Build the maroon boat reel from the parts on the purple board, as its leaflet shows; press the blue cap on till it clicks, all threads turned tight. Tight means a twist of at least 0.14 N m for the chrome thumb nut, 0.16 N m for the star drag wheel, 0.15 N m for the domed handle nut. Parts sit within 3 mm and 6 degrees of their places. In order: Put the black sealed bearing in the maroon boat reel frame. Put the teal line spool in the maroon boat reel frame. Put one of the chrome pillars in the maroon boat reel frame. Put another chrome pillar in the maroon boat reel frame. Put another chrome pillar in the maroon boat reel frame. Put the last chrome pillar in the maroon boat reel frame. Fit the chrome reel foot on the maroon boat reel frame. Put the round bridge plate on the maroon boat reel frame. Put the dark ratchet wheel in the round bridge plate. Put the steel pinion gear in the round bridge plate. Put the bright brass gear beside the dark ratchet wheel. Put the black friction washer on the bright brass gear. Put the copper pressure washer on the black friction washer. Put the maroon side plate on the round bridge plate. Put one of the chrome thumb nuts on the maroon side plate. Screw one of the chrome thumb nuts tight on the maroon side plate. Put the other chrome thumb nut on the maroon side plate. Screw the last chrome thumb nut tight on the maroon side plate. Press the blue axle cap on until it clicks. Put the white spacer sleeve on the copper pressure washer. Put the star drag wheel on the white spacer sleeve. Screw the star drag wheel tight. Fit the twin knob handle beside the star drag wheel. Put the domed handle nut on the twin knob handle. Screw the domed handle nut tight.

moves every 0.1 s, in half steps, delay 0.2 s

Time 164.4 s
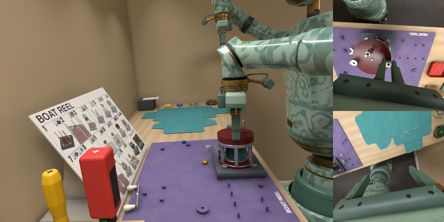C514 R569499529500600500519500598110e617466579 L543557393500600500464499407015e579503330

L500500502500620500500
L500500502500592500500
L500500502500546500500
hold
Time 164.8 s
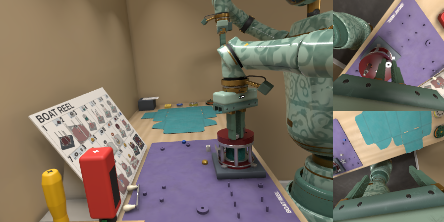C514 R569499529500600500519500598110e617466579 L543557393500600500405500469015e579504330

hold
L500500502500500500514
hold
hold
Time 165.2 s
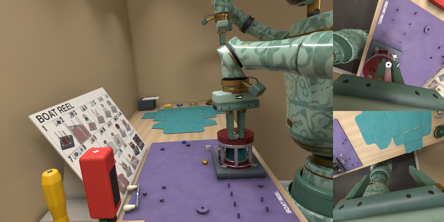C514 R569499529500600500519500598110e617466579 L542557393500600500401500489015e579505331

hold
L502498498500490500500
L502498500500450500500
L502500500500408502500
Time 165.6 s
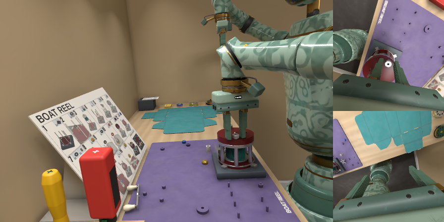C514 R569499529500600500519500598110e617466579 L542557393500600500401500489029e578505331

L500500500500386502500
L500498500502380500500
L500498500502380500500
L500498500500380500500e500486498
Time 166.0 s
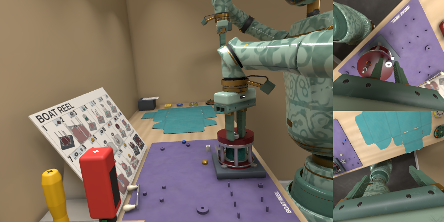C514 R569499529500600500519500598110e617466579 L542557393499600499422499438029e578504331

L502500500500380500500
L502498500500380500500
L502500500500380500500
L500500500500380500500
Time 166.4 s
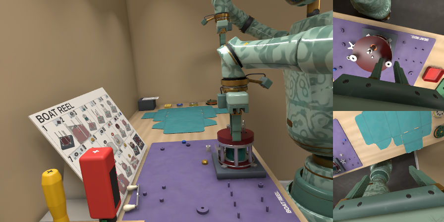C514 R569499529500600500519500598110e617466579 L542557393499600500498500400029e578502330

L500498500502380500500
L500498500502380500500
L502500500500382500500
L502500500500382500500e498488502
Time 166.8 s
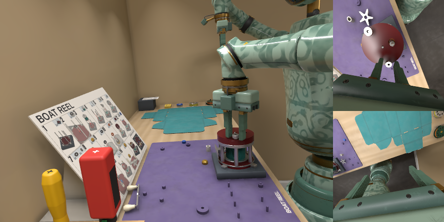C514 R569499529500600500519500598110e617466579 L542557393499600500576500435029e579501330

L500498500500380500500
L500498498500380500500
L502500498500380500500
L500498500502380500500
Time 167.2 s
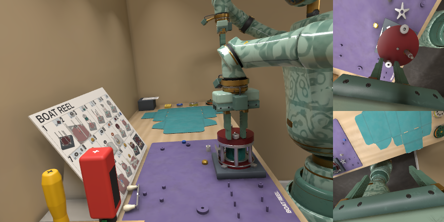C514 R569499529500600500519500598110e617466579 L542557393499600499596501528029e578499331

L500498500502380500500
L500500500500380500500
L502500500500382500500
L502500500502382500500e502486500
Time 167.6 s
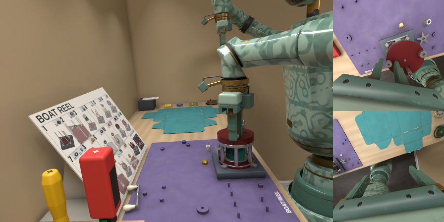C514 R569499529500600500519500598110e617466579 L542557393499600500549500587029e579498331

L502498500502380500500
L500498500500380500500
L500500500500380500500
L500498500500388502500
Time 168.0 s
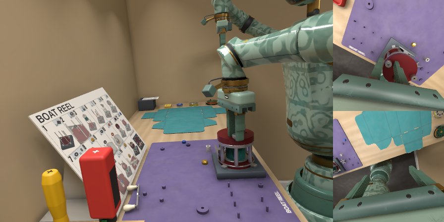C514 R569499529500600500519500598110e617466579 L542557393499600500465500594029e579496331

L502498498500430500500
L502498500500474500500
hold
hold
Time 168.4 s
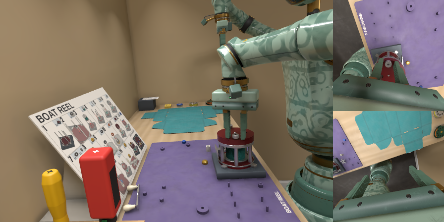C514 R569499529500600500519500598110e617466579 L542557393500600499411500545029e578495331

L500500500500500500479
hold
hold
hold
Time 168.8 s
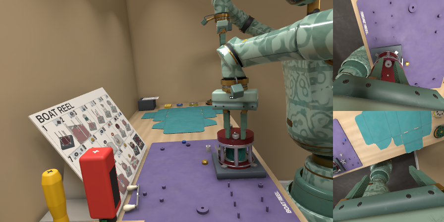C514 R569499529500600500519500598110e617466579 L542557393500600499410500543025e578495331

L500500500500508500500
L500500500502550500500
L500500500502594500500
L500500500500616500500
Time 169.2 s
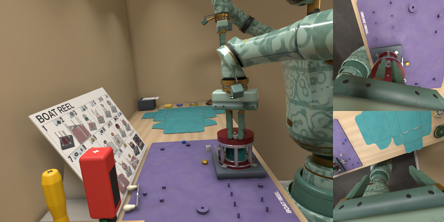C514 R569499529500600500519500598110e617466579 L542557393500600499411500545016e578495331

L500500500500620500500
L500500500500620500500
L500500500500620502500e500500500
L500500500500620502500
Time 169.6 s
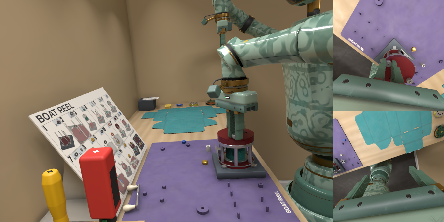C514 R569499529500600500519500598110e617466579 L542557393500600500478500598016e579497331

L500500500498620500500
L500500500498620500500
L500500500500620500500
L500500500500620502500
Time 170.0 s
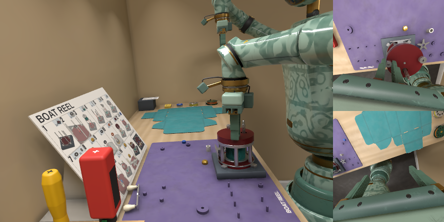C514 R569499529500600500519500598110e617466579 L542557393500600500552500585016e579498331

L500500500500620502500
L500500500500620500500
L500500500498620500500
L500500500498620502500e500500500
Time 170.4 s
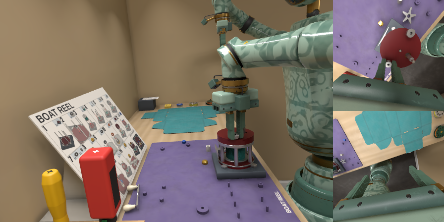C514 R569499529500600500519500598110e617466579 L542557393500600500599500514016e579500330

L500500500500620502500
L500500500500618500500
L500500500500620500500
L500500500500620500500
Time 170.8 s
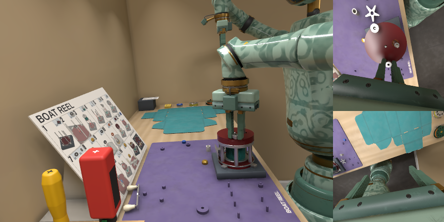C514 R569499529500600500519500598110e617466579 L543557393500600500574500432015e579501331

L500500500500620500500
L500500500500620500500
L500500500500620500500
L500500500500620500500e498502502
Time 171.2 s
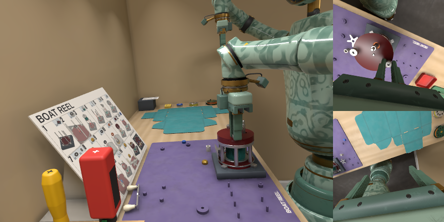C514 R569499529500600500519500598110e617466579 L543557393500600500495500400015e579503331

L500500502500620500500
L500500502500620502500
L500500502500612502500
L500500502500572500500
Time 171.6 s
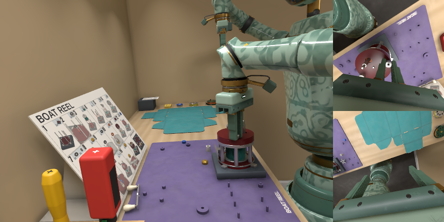C514 R569499529500600500519500598110e617466579 L543558393500600499414500450015e579504331

hold
hold
hold
L500500502502500500514
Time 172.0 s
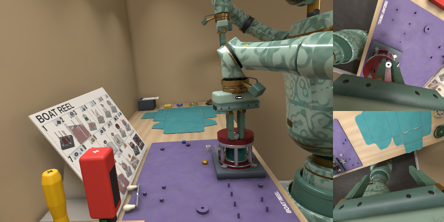C514 R569499529500600500519500598110e617466579 L542558393500600499400500490015e578505331

hold
hold
hold
L502500498500472500500
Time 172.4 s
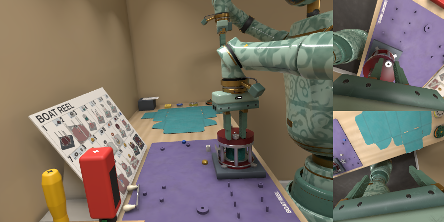C514 R569499529500600500519500598110e617466579 L542558393500600500400500491029e579505331

L502500498500426500500
L502498500500392500500
L500498500500382500500
L500498500500380500500e498486502
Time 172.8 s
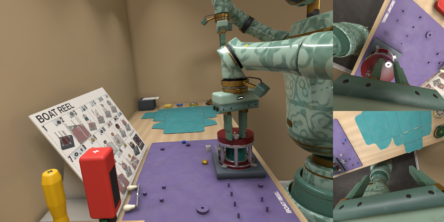C514 R569499529500600500519500598110e617466579 L542558393500600500406500467029e579505330

L500500500500380500500
L502498500500380500500
L502500500500380500500
L500498500500380500500
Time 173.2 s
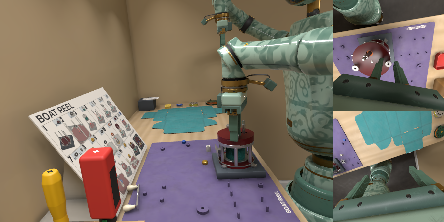C514 R569499529500600500519500598110e617466579 L542558393499600500476500403029e579502330

L500498500502380500500
L502500500502382500500
L502500500500380500500
L500500500500380500500
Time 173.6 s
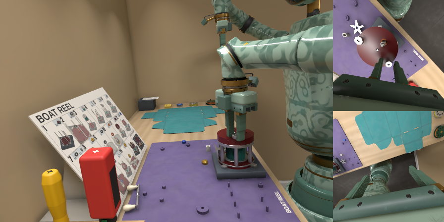C514 R569499529500600500519500598110e617466579 L542558393499600500560501420029e579502330

L500498500500380500500e498486502
L500498500500380498500
L500498500500380500500
L502500500500380500500
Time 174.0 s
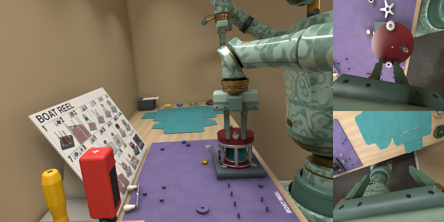C514 R569499529500600500519500598110e617466579 L542558393499600500599501484029e579500330

L502500498502380500500
L502498498502380500500
L500498500500380500500
L500500502500382500500
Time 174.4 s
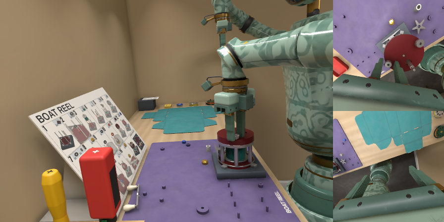C514 R569499529500600500519500598110e617466579 L542558393499600500575501566029e579499331

L500500500500380500500e498488502
L502498498502380500500
L502498500502380500500
L502500500500380500500
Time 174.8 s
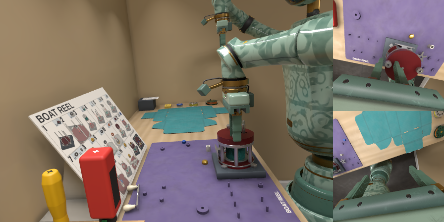C514 R569499529500600500519500598110e617466579 L542558393500600499486501599029e579497331

L500500500500380500500
L500498500500408500500
L500498500500454500500
hold
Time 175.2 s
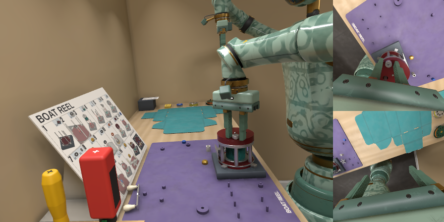C514 R569499529500600500519500598110e617466579 L542558393500600500416500554029e578495331

hold
L502500500500500500479
hold
hold
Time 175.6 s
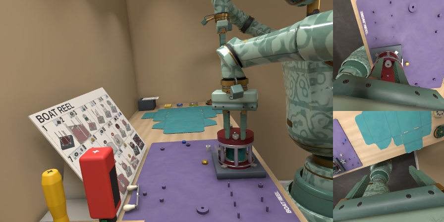C514 R569499529500600500519500598110e617466579 L542558393500600500410500544029e578495331

hold
L500498500500508500500
L500498500500550500500
L500498500500594500500e502502496
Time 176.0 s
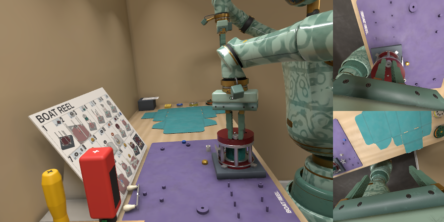C514 R569499529500600500519500598110e617466579 L542558393500600500410500544016e578495331

L502498500500614500500
L502498500500618500500
L502498500500620500500
L502498500500620500500
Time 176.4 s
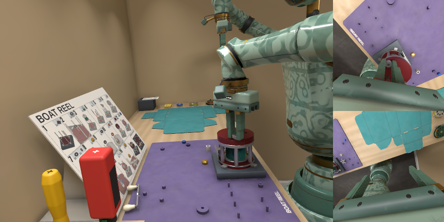C514 R569499529500600500519500598110e617466579 L542558393500600500447500585016e578496331

L500498500500620500500
L500498500500620500500e500500500
L502498500500620500500
L502500500500620502500
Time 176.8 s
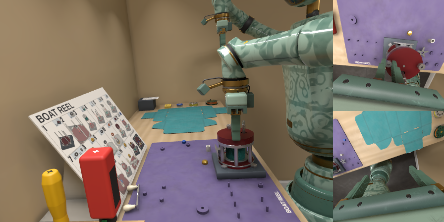C514 R569499529500600500519500598110e617466579 L542558393500600500542500591016e579498330

L502500500498620502500
L502500500498620500500
L502498500498620500500
L502498500500620500500
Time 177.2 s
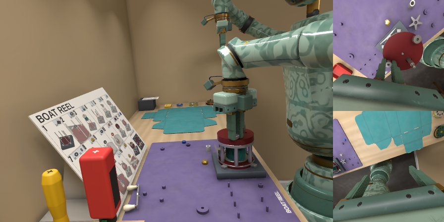C514 R569499529500600500519500598110e617466579 L542558393499600500593501536015e579499330

L502500500500620500500
L500500500500620500500e500500500
L500500500500620502500
L500500500500620502500
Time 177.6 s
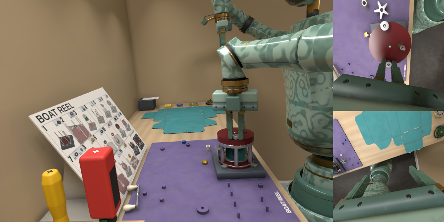C514 R569499529500600500519500598110e617466579 L543558393500600500581500442015e579501330

L500500500500620500500
L500500500500620500500
L500500500500620502500
L500500500500620502500
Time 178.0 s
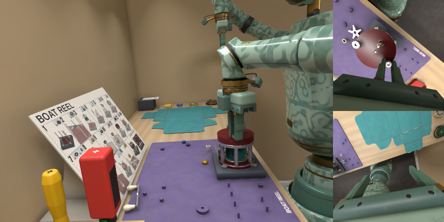C514 R569499529500600500519500598110e617466579 L543558393500600500508500400015e579502330

L502500500500620500500
L502498500500614500500
L502498500500572500500
L500500502500528500500
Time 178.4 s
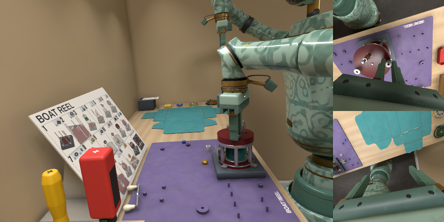C514 R569499529500600500519500598110e617466579 L542558393500600500437500423017e579504330

L500500502
hold
L500500500500504500500e500492500
L500500500500524500500
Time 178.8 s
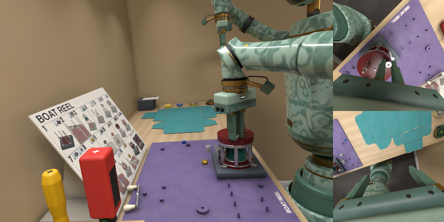C514 R569499529500600500519500598110e617466579 L543558393500600500415500448015e579505330

L502500500500548502500
L502500500500562502500
L502500500500562500500
L502498500500540498500
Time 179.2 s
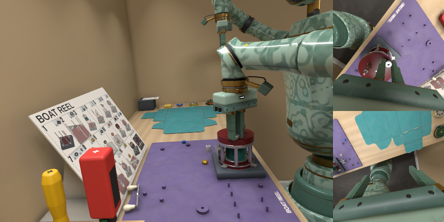C514 R569499529500600500519500598110e617466579 L542558393499600500405499468016e579504330

hold
hold
hold
L502498502500500500513
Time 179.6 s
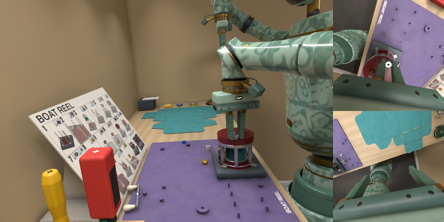C514 R569499529500600500519500598110e617466579 L542558393500600500400500491016e579505330

hold
hold
L500500498
L500500498500480500500
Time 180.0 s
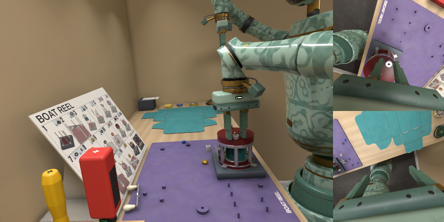C514 R569499529500600500519500598110e617466579 L543558393500600500400500491029e579505331

L500500500500446500500
L500498500500422500500
L500498500500414500500
L502500500500412500500
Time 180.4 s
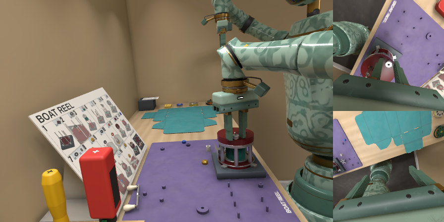C514 R569499529500600500519500598110e617466579 L542558393500600500409500459029e579504331

L502500500500412500500
L500498500500430500500
L500498500500466500500
hold
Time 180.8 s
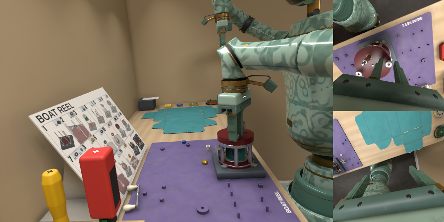C514 R569499529500600500519500598110e617466579 L543558393500600500444500417029e579504331

L502500500500500502500
hold
L502500498500500500500
L500498500500500500479
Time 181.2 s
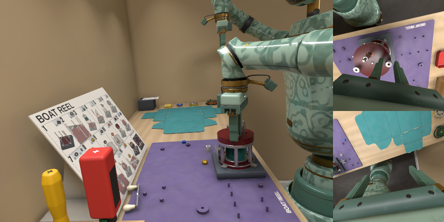C514 R569499529500600500519500598110e617466579 L543558393499600500451499413029e579504330

L500498500
hold
hold
L502500500500514500500
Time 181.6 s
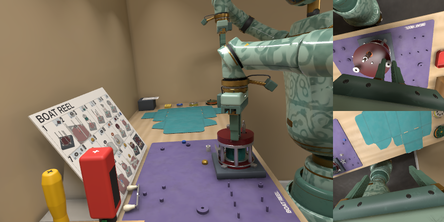C514 R569499529500600500519500598110e617466579 L542558393499600500451500413016e579504330

L502500500500540498500
L500500500500558498500
L500500500500564500500e500500500
L500500500500550502500
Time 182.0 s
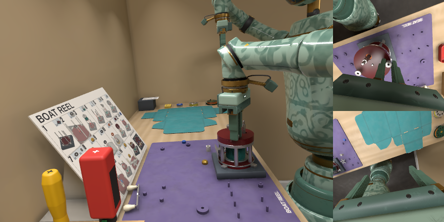C514 R569499529500600500519500598110e617466579 L543558393500600500436500423017e579504330

L502500500500526500500
hold
hold
hold
